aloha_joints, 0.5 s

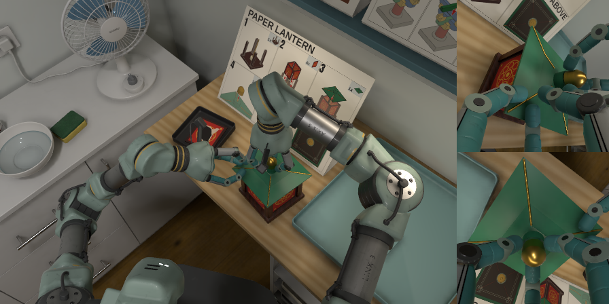R joints 99 18 -76 88 -133 136 141, 505 -59 163, 0 0 -100, 50 86 0, 27, tips 0 -21 146, 19 12 146, -19 11 146. L joints 54 32 -38 124 -137 86 -17, 497 16 138, 39 -76 -52, 23 -46 86, 14, tips 0 15 146, 13 -8 146, -13 -8 146. Torso joints 261. Base. Camera -32 -168 1033, 52 21 -83, 26 -96 -8
[0.936, 0.553, -0.657, 2.169, -2.394, 1.505, -0.300, 0.10, 0.000, 0.015, 0.146, 0.013, -0.008, 0.146, -0.013, -0.008, 0.146, 1.724, 0.314, -1.330, 1.536, -2.325, 2.374, 2.464, 0.19, 0.000, -0.021, 0.146, 0.019, 0.012, 0.146, -0.019, 0.011, 0.146, 0.261, 0.000, 0.000, 0.000]

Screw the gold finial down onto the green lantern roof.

[0.930, 0.553, -0.664, 2.166, -2.399, 1.505, -0.304, 0.17, 0.000, 0.015, 0.147, 0.014, -0.008, 0.147, -0.016, -0.026, 0.149, 1.822, 0.328, -1.489, 1.535, -2.100, 2.168, 1.240, 0.20, 0.000, -0.022, 0.146, 0.018, 0.012, 0.146, -0.019, 0.011, 0.146, 0.261, 0.000, 0.000, 0.000]
